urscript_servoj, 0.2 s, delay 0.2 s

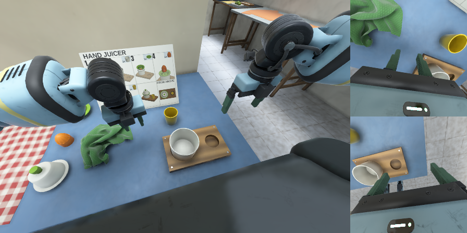R joints 128 68 -88 125 -80 98 -122, 401 -312 195, 0 0 -100, -1 -100 0, 110. L joints 117 26 -87 111 84 -92 94, 459 64 139, 12 -1 -99, 15 -99 3, 43. Torso joints 398. Base. Head -15 52. Camera 190 -19 495, 60 -16 -79, -26 -97 0
servoj([2.2421, 1.1954, -1.5421, 2.1816, -1.3923, 1.7034, -2.1350]) # right
rq_move(0) # right
servoj([2.0404, 0.4479, -1.5116, 1.9334, 1.4639, -1.6041, 1.6366]) # left
rq_move(154) # left
set_torso([0.398])
set_base([0.000, 0.000, 0.0000])
set_head([-0.2608, 0.9073])

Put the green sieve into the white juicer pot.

servoj([2.2414, 1.1955, -1.5429, 2.1813, -1.3931, 1.7029, -2.1355]) # right
servoj([2.0552, 0.6076, -1.5399, 1.8577, 1.3868, -1.5796, 1.5037]) # left
set_base([0.000, 0.000, 0.0001])
set_head([-0.2588, 0.9076])
